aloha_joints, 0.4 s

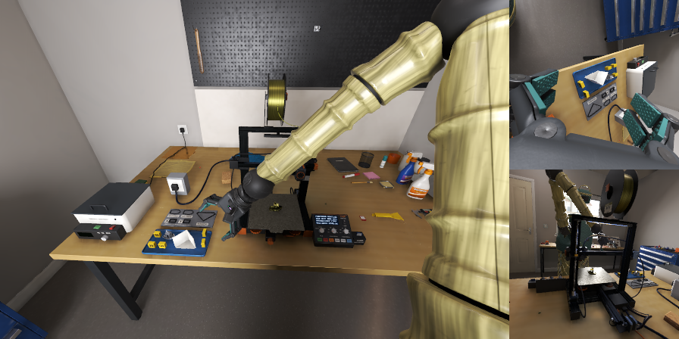R joints 148 27 23 134 7 0 45, 595 -43 223, 30 57 -76, 67 45 59, 112. Torso joints 626. Base. Camera 136 -30 698, 81 -28 -52, -32 -95 0
[2.587, 0.472, 0.408, 2.339, 0.117, -0.006, 0.779, 1.00, 0.626, 0.000, 0.000, 0.000]

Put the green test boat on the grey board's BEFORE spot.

[2.497, 0.637, 0.547, 2.326, 0.550, 0.365, 0.924, 1.00, 0.627, 0.000, 0.000, 0.000]
